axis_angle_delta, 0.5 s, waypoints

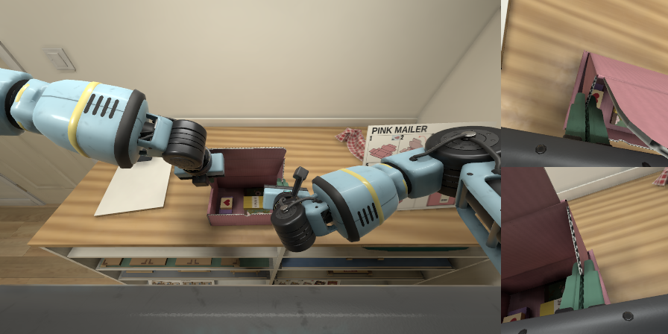R 457 -93 146, 89 -5 -46, -7 -100 -3, 2. L 454 122 168, 39 1 -92, 7 -100 2, 2. Base. Head 0 46. Camera 114 0 569, 70 0 -72, 0 -100 0

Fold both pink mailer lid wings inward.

right position: -1.4 0.1 -2.2; rotation: -0.06 -1.00 0.01 13.0; gripper: 0.0
left position: -2.0 -0.2 -2.3; rotation: -0.03 -1.00 -0.04 13.1; gripper: 0.0
base: 0.0 0.0 0.0
